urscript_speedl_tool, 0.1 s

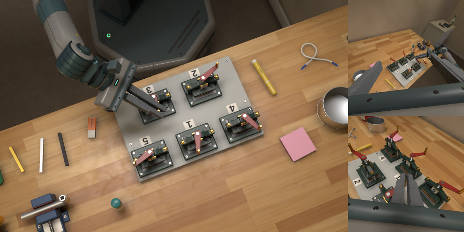R -55 1127 338, 75 59 -30, -38 0 -93, 7. L 334 742 636, -49 45 -75, -86 -41 31, 128. Camera 2064, -1 96 28, 100 2 0

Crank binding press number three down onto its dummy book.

speedl(in_tool([-0.003, 0.006, -0.006, 0.00, 0.00, 0.00]), a=5) # right
rq_move(255) # right
speedl(in_tool([-0.001, 0.004, -0.002, 0.00, 0.00, 0.00]), a=5) # left
rq_move(0) # left
